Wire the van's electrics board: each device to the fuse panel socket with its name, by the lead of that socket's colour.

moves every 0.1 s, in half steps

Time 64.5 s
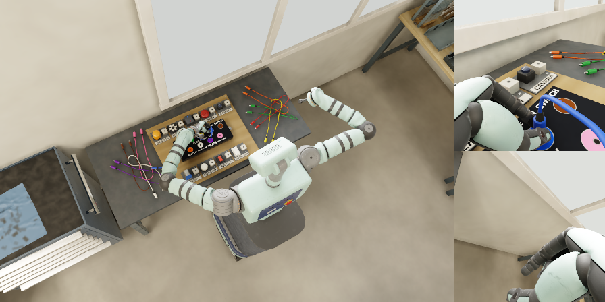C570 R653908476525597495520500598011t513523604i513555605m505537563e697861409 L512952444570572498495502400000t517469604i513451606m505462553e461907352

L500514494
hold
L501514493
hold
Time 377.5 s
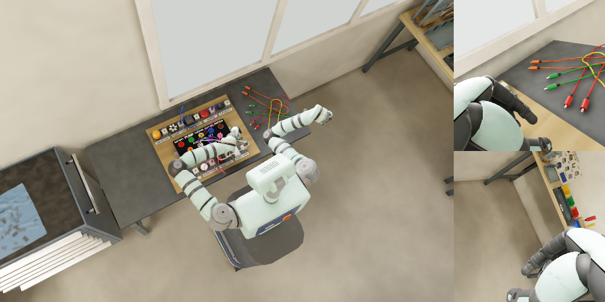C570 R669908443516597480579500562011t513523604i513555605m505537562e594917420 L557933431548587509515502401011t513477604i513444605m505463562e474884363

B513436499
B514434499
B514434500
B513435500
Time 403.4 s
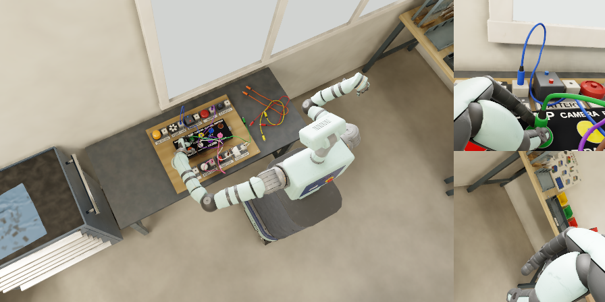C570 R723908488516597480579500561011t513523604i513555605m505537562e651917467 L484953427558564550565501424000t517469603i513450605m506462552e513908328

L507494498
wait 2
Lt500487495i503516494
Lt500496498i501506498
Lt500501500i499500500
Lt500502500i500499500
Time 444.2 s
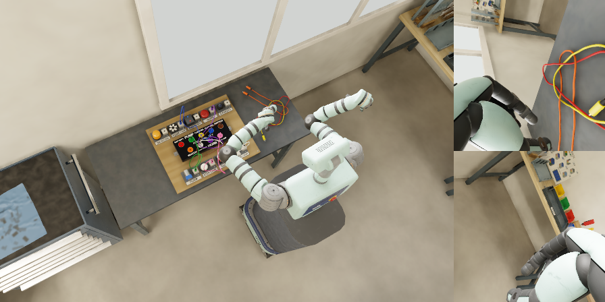C570 R724908464516597480579500562011t513523604i513555605m505537562e653917444 L592933470471584546416501445011t513477604i513444606m505463562e535897386

hold
hold
hold
hold
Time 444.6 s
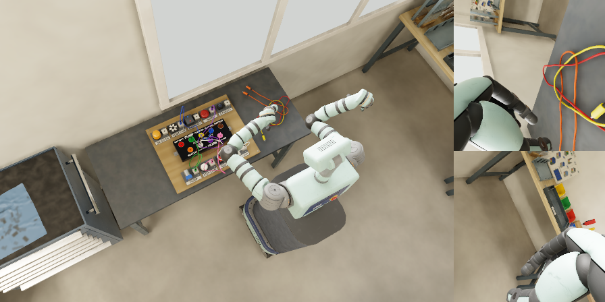C570 R726909465516597480579500561011t513523604i513555605m505537562e653917444 L594933471470584546416500446011t513477604i513444606m505463562e535897387

hold
L510506507506506503500
L519520515512512508500
L524544519519520512500
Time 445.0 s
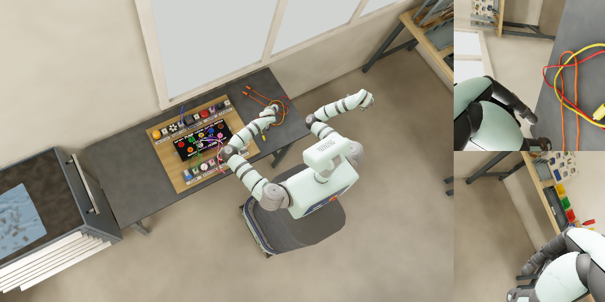C570 R725908464516597480579500562011t513523604i513555605m505537562e653917444 L595935472470581551414500449011t513477604i513444606m505463562e537899387

L525564517526526513500
L516568509525522512500
L506564500520518508500
L503550497513512504500
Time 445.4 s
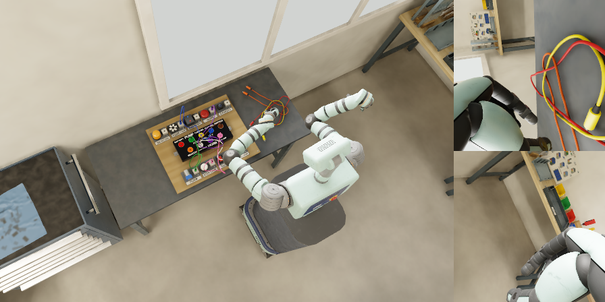C570 R725908464516597480579500562011t513523604i513555605m505537562e653917444 L599948476473570566407500463011t513477604i513444606m505463562e540910385

L500532497
L500514497
hold
hold
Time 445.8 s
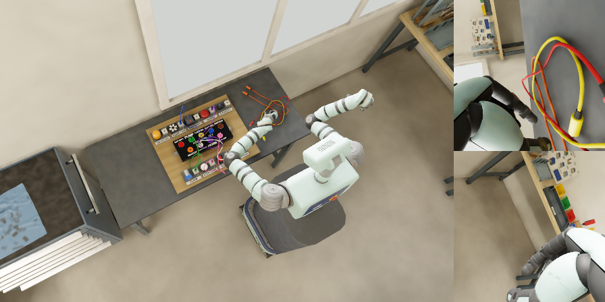C570 R725908464516597480579500562011t513523604i513555605m505537562e653917444 L599954476475567570406500466011t513477604i513444606m505463562e541913384

hold
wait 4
L499508499500502500500
L496520499
L496532499499502499500
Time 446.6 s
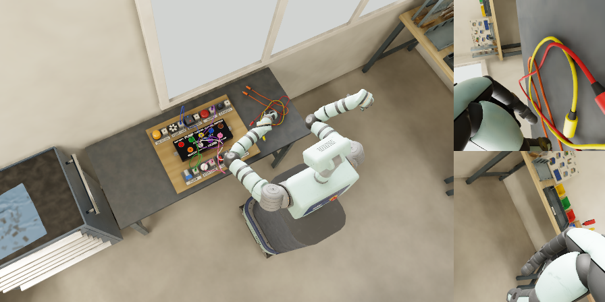C570 R725908464516597480579500562011t513523604i513555605m505537562e653917444 L599957476476567570406500467011t513477604i513444606m505463562e541914384

L497540497497502500500
L497534497
L499524499
L500514497
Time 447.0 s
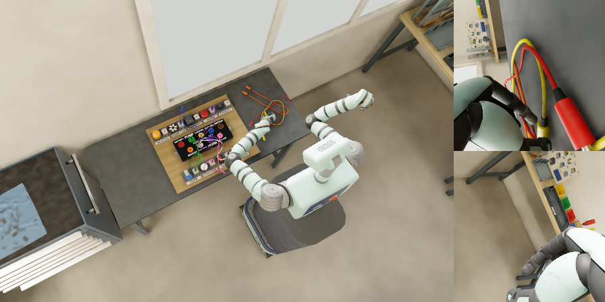C570 R725908464516597480579500562011t513523604i513555605m505537562e653917444 L598965476476568569405500468011t513477604i513444606m505463562e543917383

L501504496
L500500497
hold
hold
Lt501496501i501506500
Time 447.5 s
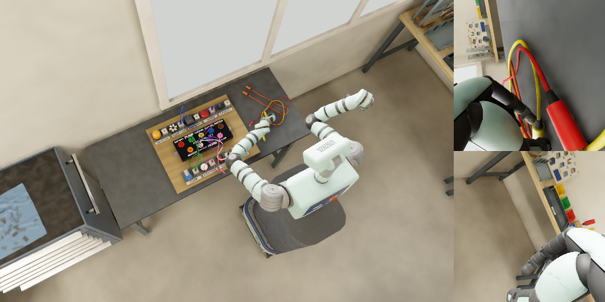C570 R725908464516597480579500562011t513523604i513555605m505537562e653917444 L598966476476568570405500468011t512477604i512444606m505463562e543917383

hold
Lt501495500i501507500
Lt500493499i501509499
Lt500493499i501509499
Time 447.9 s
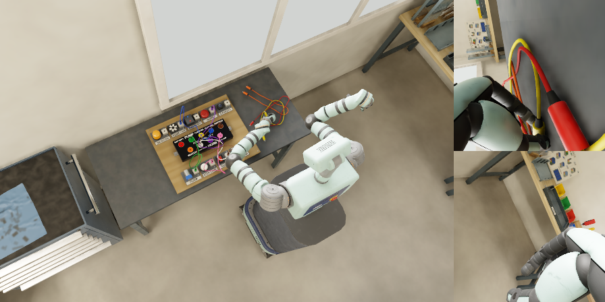C570 R725908464516597480579500562011t513523604i513555605m505537562e653917444 L598965476476568570405500468005t512473605i513448607m505463563e543917383

Lt500495500i501510499
Lt501496499i502510497
Lt502488495i503518493m500500498
Lt503479491i505525488m500500497
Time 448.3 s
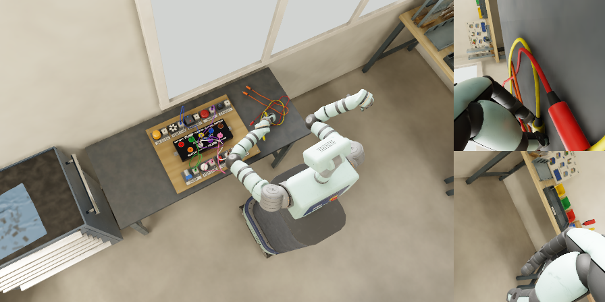C570 R725908464516597480579500562011t513523604i513555605m505537562e653917444 L598965476477568570405500468002t513471605i513450607m505463562e543917383

Lt503477490i505525488
L497496497i505525488m500500497
L498490496
L500478497t503477490m500500497
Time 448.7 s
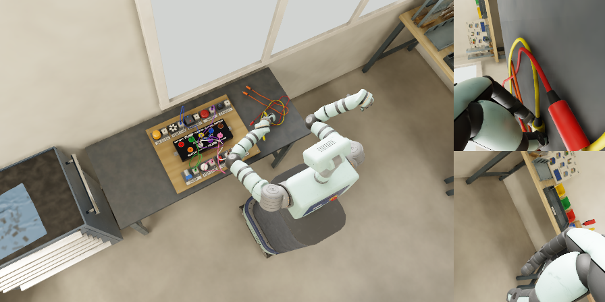C570 R725909464516597480579500562011t513523604i513555605m505537562e653917444 L598965476476568569405500468001t513470604i513451606m505463558e543917383

L500464497t502483494i504519492
L500454497t501490497i502513496m500500497
L500444497t501489496
L501446499m500500498
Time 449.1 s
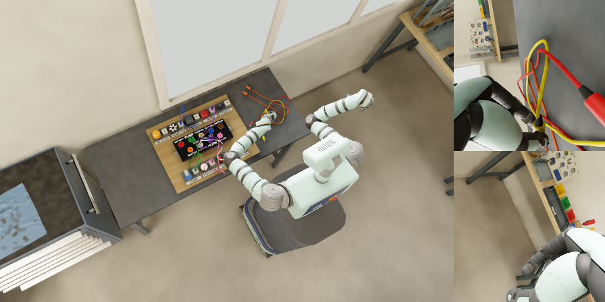C570 R725908464516597480579500562011t513523604i513555605m505537562e653917444 L598956476476568569405500468002t513471605i513451606m505463555e540912384

L500460497m500500498
L500474497
L500486497
hold
